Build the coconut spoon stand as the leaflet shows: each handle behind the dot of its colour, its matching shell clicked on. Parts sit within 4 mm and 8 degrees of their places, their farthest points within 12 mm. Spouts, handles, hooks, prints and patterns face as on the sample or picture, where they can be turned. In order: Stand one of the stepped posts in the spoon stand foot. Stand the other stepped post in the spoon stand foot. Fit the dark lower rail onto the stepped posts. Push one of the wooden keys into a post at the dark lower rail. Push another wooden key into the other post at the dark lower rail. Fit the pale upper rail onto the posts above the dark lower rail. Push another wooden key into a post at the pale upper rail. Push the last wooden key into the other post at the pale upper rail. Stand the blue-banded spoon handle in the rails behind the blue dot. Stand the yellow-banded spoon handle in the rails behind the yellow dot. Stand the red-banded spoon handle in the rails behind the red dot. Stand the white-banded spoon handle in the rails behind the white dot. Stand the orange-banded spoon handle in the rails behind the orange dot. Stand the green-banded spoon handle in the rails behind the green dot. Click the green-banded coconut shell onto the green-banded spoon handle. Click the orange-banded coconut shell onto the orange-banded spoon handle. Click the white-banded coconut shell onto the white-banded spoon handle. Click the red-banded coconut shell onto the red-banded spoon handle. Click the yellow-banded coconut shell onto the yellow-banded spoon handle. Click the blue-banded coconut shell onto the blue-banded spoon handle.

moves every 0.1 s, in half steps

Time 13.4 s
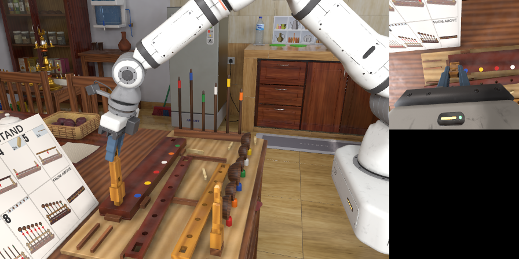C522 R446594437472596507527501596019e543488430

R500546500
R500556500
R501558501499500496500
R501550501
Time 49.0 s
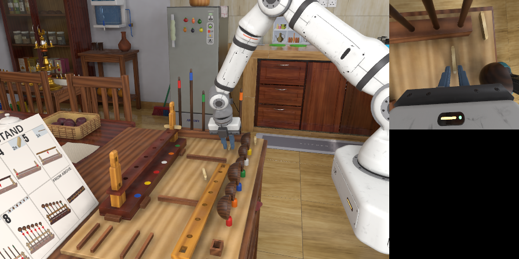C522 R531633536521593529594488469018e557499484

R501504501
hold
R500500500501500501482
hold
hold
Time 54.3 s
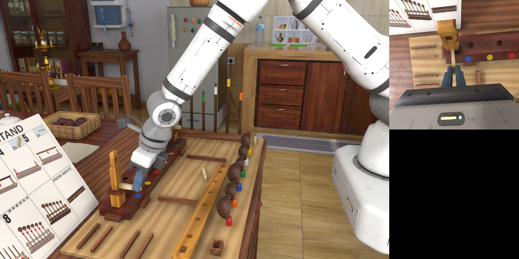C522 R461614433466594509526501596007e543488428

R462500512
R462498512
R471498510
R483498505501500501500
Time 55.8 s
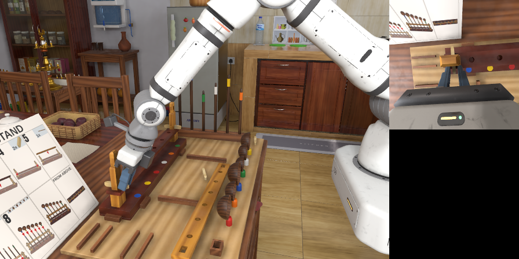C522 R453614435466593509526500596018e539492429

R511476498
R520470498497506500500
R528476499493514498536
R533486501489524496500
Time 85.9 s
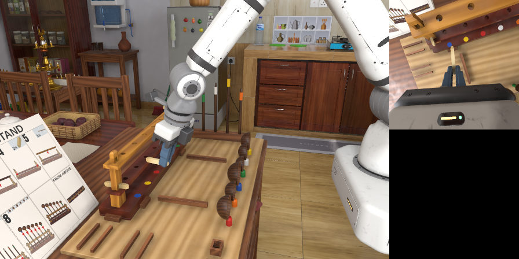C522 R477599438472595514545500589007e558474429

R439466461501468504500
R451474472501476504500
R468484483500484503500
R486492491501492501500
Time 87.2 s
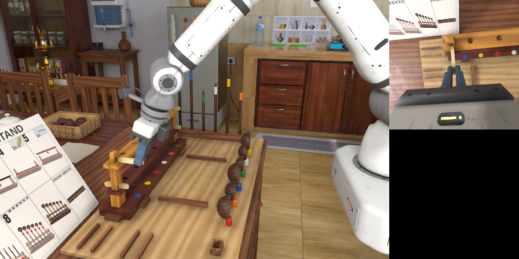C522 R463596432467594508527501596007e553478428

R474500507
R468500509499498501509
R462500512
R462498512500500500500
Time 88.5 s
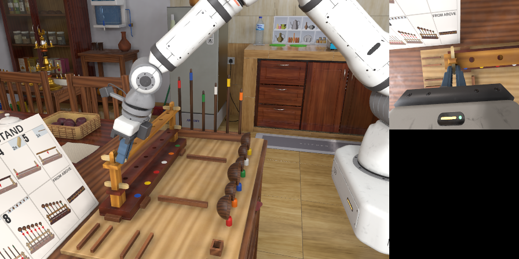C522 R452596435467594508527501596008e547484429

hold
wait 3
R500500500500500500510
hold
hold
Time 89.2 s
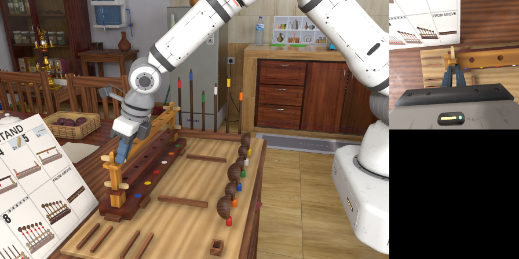C522 R452596435467594508527501596013e547484429

hold
hold
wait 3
R506486500
R513472502
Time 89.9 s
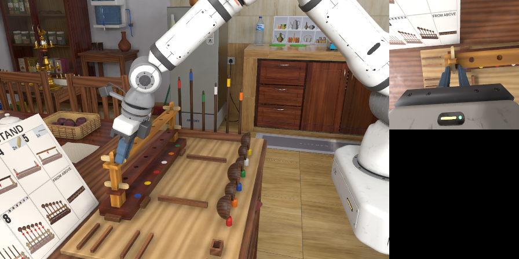C522 R452594435467594508527501596018e547484429

R521460521
R528458547499500499508
R532460578
R534464601
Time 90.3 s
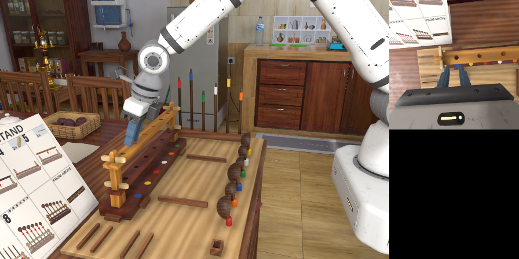C522 R458586447467594508527501596025e554478433

R537468611
R537470614
R537470614
R539470613
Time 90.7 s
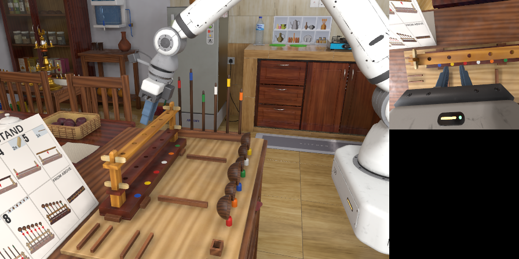C522 R465580470467594507527502596026e560474443

R537468611
R536468613
R536470613
R537470614
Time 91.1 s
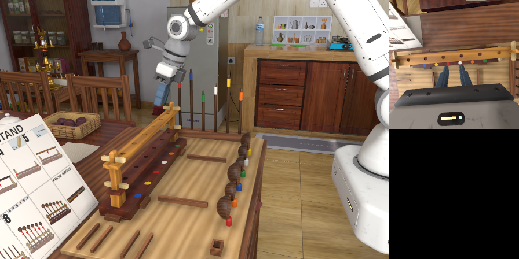C522 R472574493467594507526502596026e565473451

R539470613
R536470613
R536470613
R536470613
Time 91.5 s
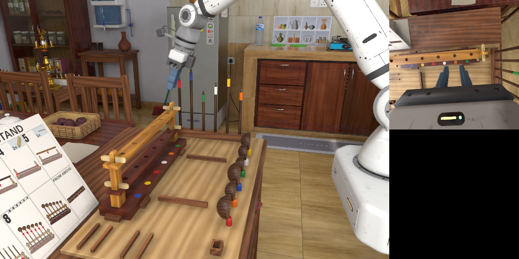C522 R479568516467594507526502596026e569474461

R537470614
R537472614
R537474614501502499500
R537476614
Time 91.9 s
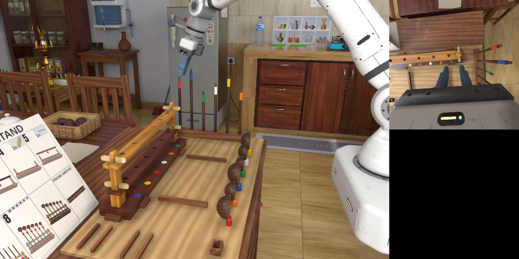C522 R487562539467594507527502596026e571478471

R537480614
R537486614500500500500
R537496611
R536504604
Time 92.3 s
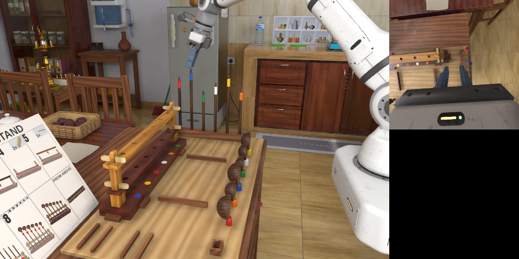C522 R494560562467594507527502596026e571486484

R528512580
R518516551
R509512522
hold
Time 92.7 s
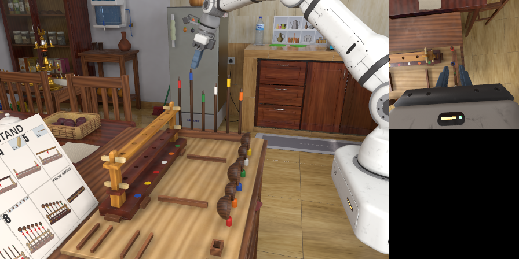C522 R498563571467594507527502596026e571493491

hold
hold
R500500500499500499500
hold
R496506498500500500500
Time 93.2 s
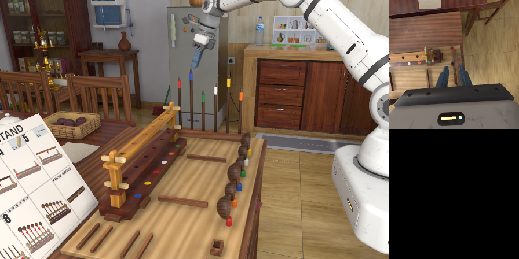C522 R498563571468594507527502596026e571493492

R492520494503500500500
R488536495
R482552500
R481558506
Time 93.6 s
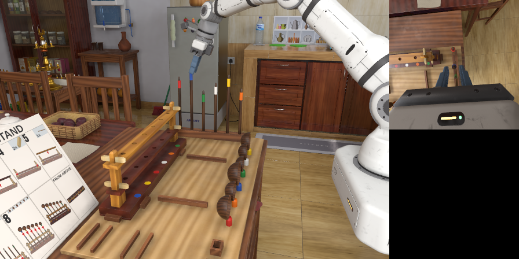C522 R495569570468594508527501596026e569495492

R483552505
R487534503
hold
hold
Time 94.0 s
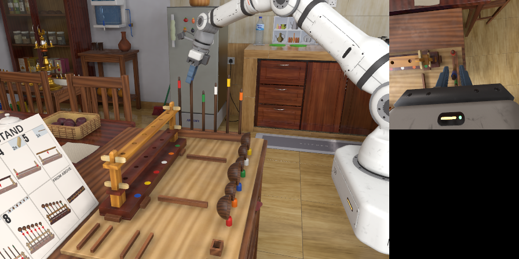C522 R492577571468594508527501596026e567499494

R503498500
R503500500500500500474
hold
hold
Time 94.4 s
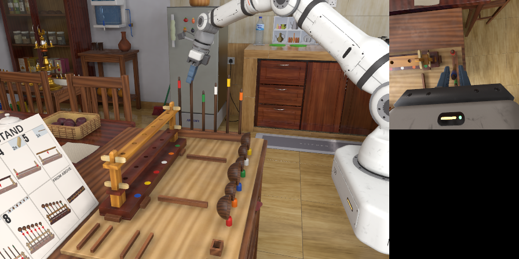C522 R493577571468594508527501596017e567499494

hold
hold
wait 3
R500484500
R499466499
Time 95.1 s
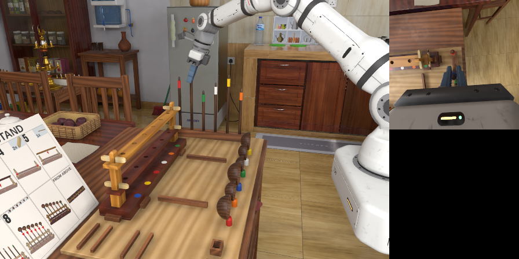C522 R493576571468594508527501596011e567499494

R499444496
R499432487
R498424462
R498424435
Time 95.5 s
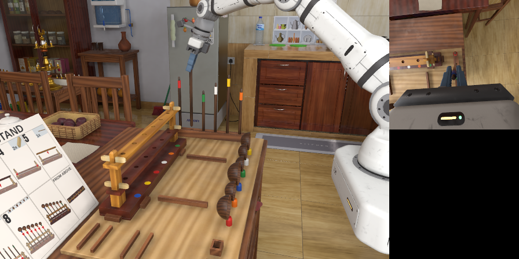C522 R492564568468594508527501596011e569494490

R495426413
R493432405
R486438400
R482444398
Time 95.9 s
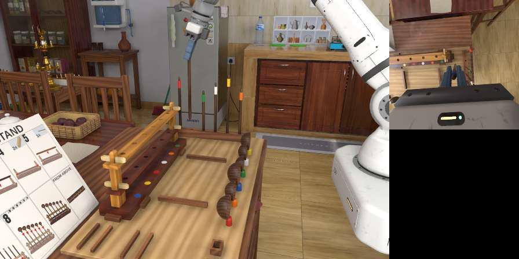C522 R491550550468594508527501596011e573480477

R478450397
R474456395
R468460395
R464466393
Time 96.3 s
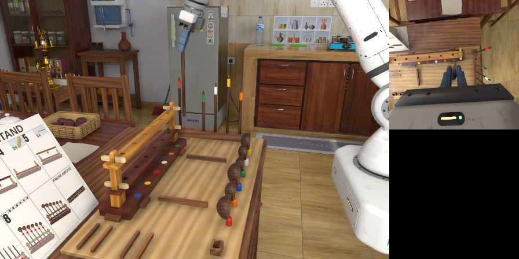C522 R486540529468594508527501596011e575472463

R460472394
R458478395
R455482395
R452486395
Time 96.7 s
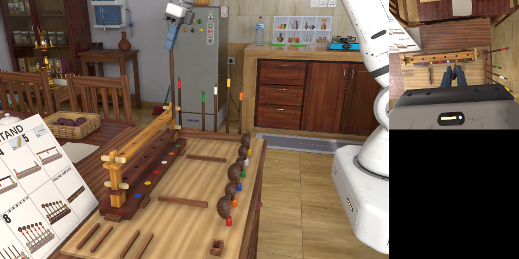C522 R477536507468595508527501596011e575468454

R450490395
R447494395
R447494395497500500500
R447496395
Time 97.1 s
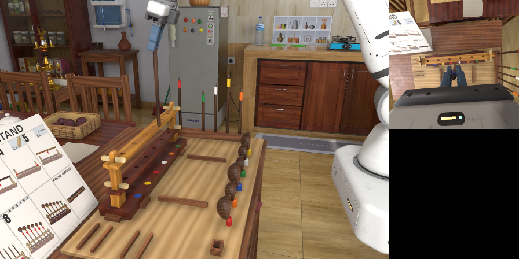C522 R468534488469595508527501596011e572468446

R447496398
R447496398
R449494401
R452494406
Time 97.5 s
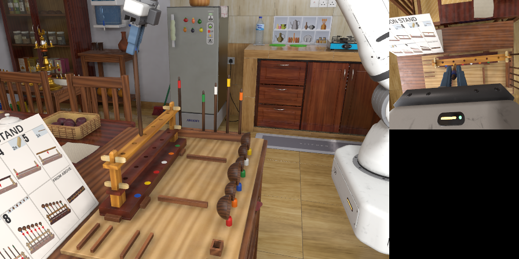C522 R456533465469595507527501596011e566470440

R465496430
R476498455
R490498480
hold
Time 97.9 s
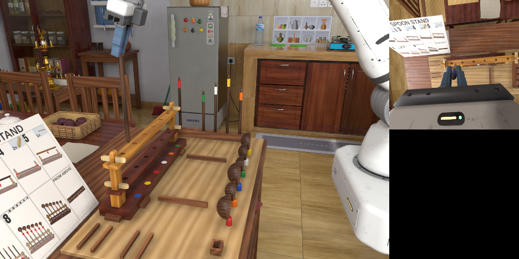C522 R451533454469595507527501596011e562472436

hold
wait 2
R500500500
R498502494
R491506484
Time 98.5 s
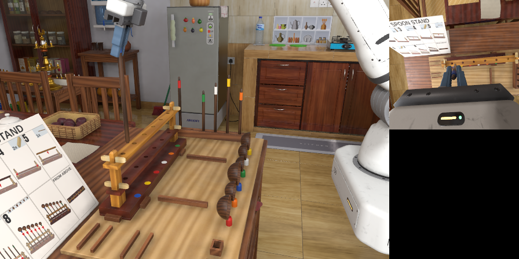C522 R451533453469595507527502596011e562472436

R487512477501500501500
R486518475
R493524483
R496526490
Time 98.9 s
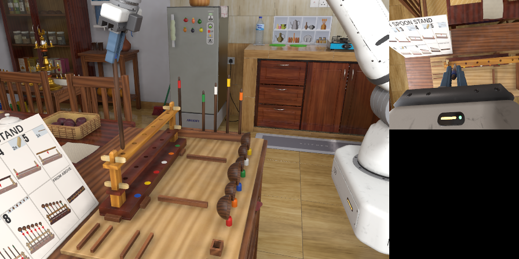C522 R448536449468595508527501596011e560473434

R500530497
R500534500
R501548501
R500566500
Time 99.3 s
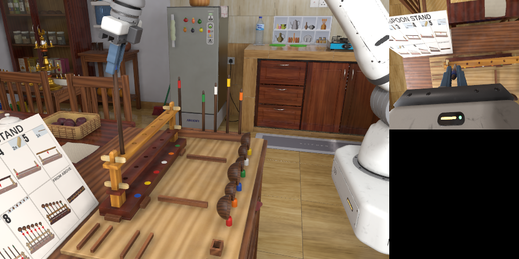C522 R448544449468595508527501596011e559474434

R500576500
R501572499
R501566499
R501564499
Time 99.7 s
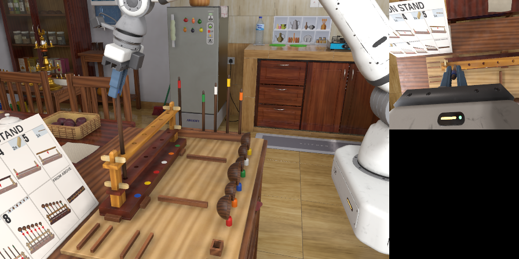C522 R448558449468595508527501596011e557476434

R500560500
R500548500
R501530501
hold
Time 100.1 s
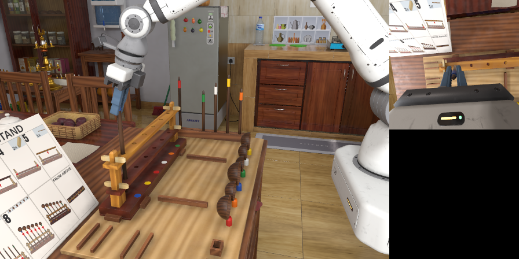C522 R448568449468595508527501596011e554478435

hold
R500498500
hold
R500500500
R500504500
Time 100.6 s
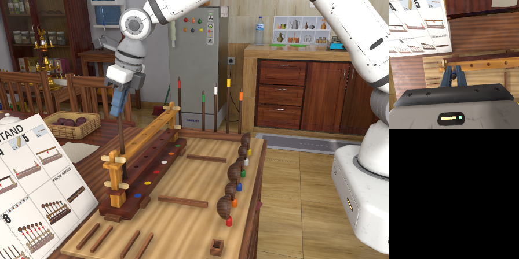C522 R448569449468595508527501596011e554478435

R499508501500500500511
hold
hold
hold
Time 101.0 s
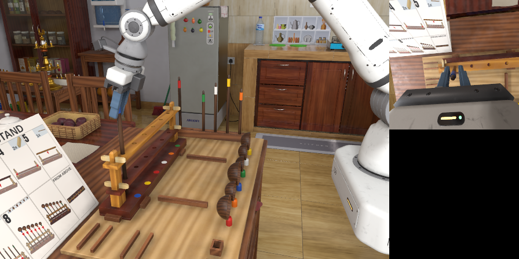C522 R448570449469595508527501596022e553479435

hold
hold
hold
hold
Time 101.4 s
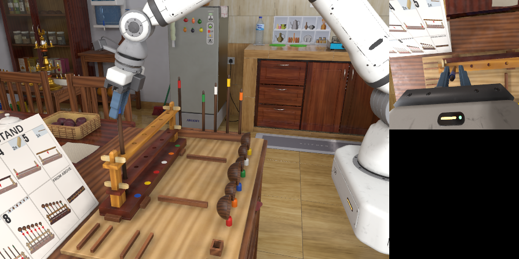C522 R448570449468595508527501596022e553479435

R506484498
R510466496
R519444494
R526434496
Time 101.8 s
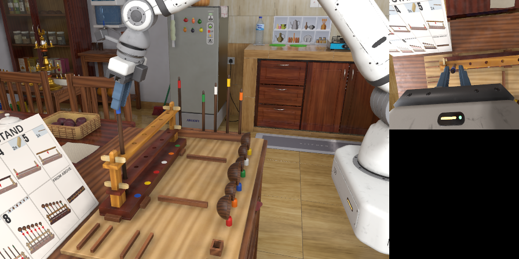C522 R451562448468595508527501596022e556476434

R532440509
R541458528500500500504
R553478557
R566490578
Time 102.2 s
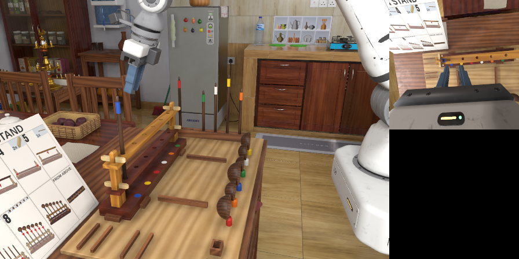C522 R459555456468594508527501596026e565470436

R574496592
R575498594
R572500594501500499500
R574502592
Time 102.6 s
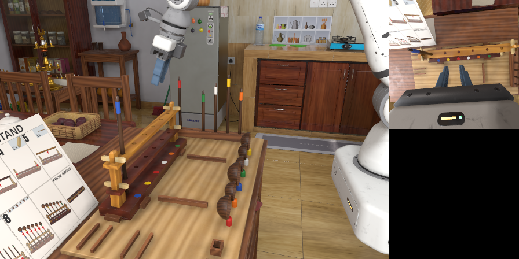C522 R474554475468594508527501596026e575465441

R575502594
R574500595
R574500595
R574500592
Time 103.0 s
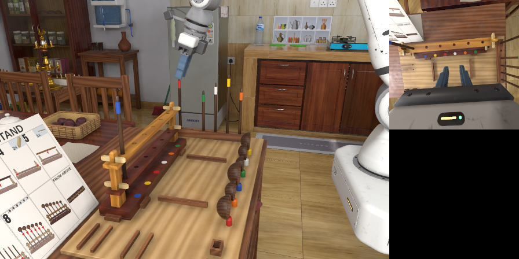C522 R489555494468594508527501596026e583463446

R574500592
R574500592
R574500595
R574500595503500500500
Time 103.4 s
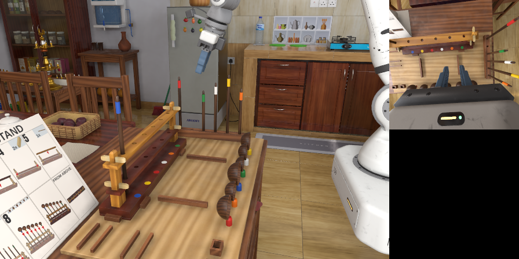C522 R504555513468594508527501596026e588462451

R574502595
R572504594
R569508596
R568514598
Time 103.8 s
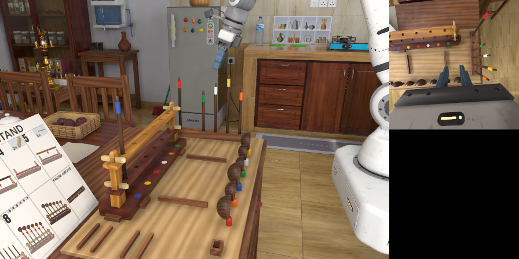C522 R517555530467594508527501596026e592464459

R565518597
R564524596
R557530594
R549538588
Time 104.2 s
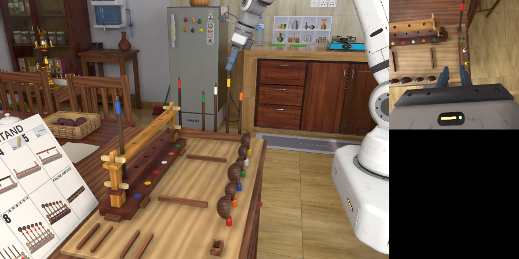C522 R530561552467594508527501596026e593468470

R531536566
R519528542
R507512517
R502504506
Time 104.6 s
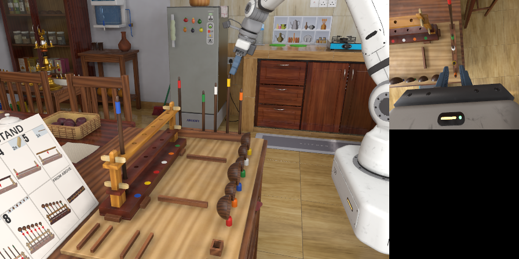C522 R534566560467594509527501596026e592472478

hold
hold
R493514501
R489532502
R483552505
